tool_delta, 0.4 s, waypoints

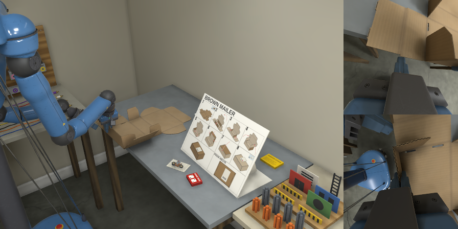R -394 958 1593, -18 95 26, 82 -1 57, 7. L -490 1003 1700, 62 75 24, 56 -20 -81, 0. Base. Camera 1803, -3 49 87, 100 6 0

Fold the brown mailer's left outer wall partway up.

R500500501501500500493 L519513505500500500501 B500500500
